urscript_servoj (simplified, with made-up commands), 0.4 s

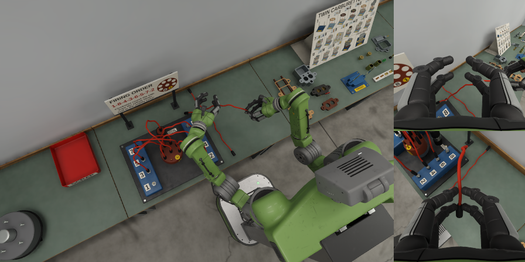R joints -8 -26 96 72 88 -148 128, 479 -32 267, 36 49 -80, 76 -65 -6, 3, tips 19 -8 148, 18 11 148, -18 11 146, -18 -12 146. L joints 23 -11 87 69 99 -109 93, 572 161 412, 69 -68 -26, -70 -71 0, 22, tips 19 19 147, 18 -19 146, -18 -19 147, -18 19 147. Torso joints 612. Base. Camera 188 447 1354, 28 -17 -95, -45 -89 3
right: servoj([-0.1390, -0.4465, 1.6830, 1.2600, 1.5344, -2.5784, 2.2286])
right: rq_move(249)
right: set_thumb([0.019, -0.008, 0.148])
right: set_index([0.018, 0.011, 0.148])
right: set_middle([-0.018, 0.011, 0.146])
right: set_ring([-0.018, -0.012, 0.146])
left: servoj([0.3979, -0.1864, 1.5187, 1.1988, 1.7203, -1.9087, 1.6270])
left: rq_move(210)
left: set_thumb([0.019, 0.019, 0.147])
left: set_index([0.018, -0.019, 0.146])
left: set_middle([-0.018, -0.019, 0.147])
left: set_ring([-0.018, 0.019, 0.147])
set_torso([0.612])
set_base([0.000, 0.000, 0.0000])

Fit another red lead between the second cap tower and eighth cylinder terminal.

right: servoj([0.0444, -0.2962, 1.6803, 1.2565, 1.8002, -2.4797, 2.1096])
right: rq_move(255)
right: set_thumb([0.019, 0.018, 0.133])
right: set_index([0.018, -0.025, 0.126])
right: set_middle([-0.018, -0.019, 0.129])
right: set_ring([-0.018, 0.018, 0.129])
left: servoj([0.3584, -0.2145, 1.5048, 1.2379, 1.6515, -1.8599, 1.6134])
left: rq_move(198)
left: set_thumb([0.019, 0.024, 0.147])
left: set_index([0.018, -0.024, 0.147])
left: set_middle([-0.018, -0.024, 0.147])
left: set_ring([-0.018, 0.024, 0.147])
